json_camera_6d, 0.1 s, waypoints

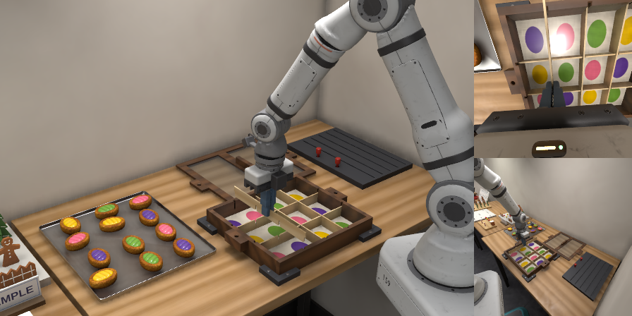R 73 122 1478, -1 89 46, 79 -28 55, 2. Base. Camera 869, 1 -89 -46
{"arm": {"position": [0.073, 0.122, 1.478], "rotation": [-0.616, -0.370, 0.696, 0.788, -0.279, 0.549], "gripper": 0.002}, "base": [0.000, 0.000, 0.000]}

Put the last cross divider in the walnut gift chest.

{"arm": {"position": [0.073, 0.132, 1.485], "rotation": [-0.616, -0.370, 0.696, 0.788, -0.279, 0.549], "gripper": 0.000}, "base": [0.001, 0.000, 0.001]}
